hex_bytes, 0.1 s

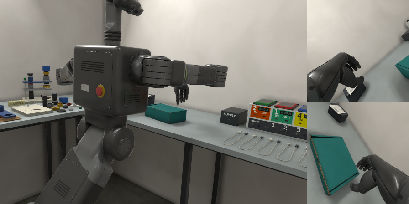R 165 267 1412, 6 100 -1, 24 0 97, 56, tips 15 11 124, 21 83 126, 4 82 126, -12 83 121, -28 85 109. L -73 227 1664, 58 71 39, -61 70 -37, 27, tips 15 -26 125, 21 -68 125, 4 -68 126, -13 -68 122, -28 -71 109. Base. Camera 395, 1 19 98, 100 -5 0

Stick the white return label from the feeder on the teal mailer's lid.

8008008008008008006A28008008008008008008008008008008008008008008007BD7E482E83C77F7ABBC27FF811806800800800800800800800800800800800800800800800
